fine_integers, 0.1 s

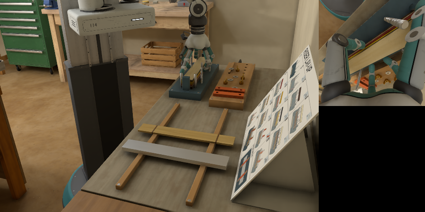R 274 354 40, 1 -1 -100, 72 69 0, 64, tips 0 -38 141, 112 -37 130, 24 33 143, -24 32 142, -110 -36 131. Camera 1382 -328 491, -82 37 -44, 43 90 -5
27353,35440,3988,12270,28817,-66,6358,0,-3843,14071,11164,-3653,13017,2386,3321,14293,-2362,3234,14224,-11043,-3576,13120

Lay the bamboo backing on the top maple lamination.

27370,35424,6128,12276,28814,-63,6387,0,-3953,14119,11239,-3692,12973,2375,3287,14247,-2365,3222,14235,-11239,-3608,12952
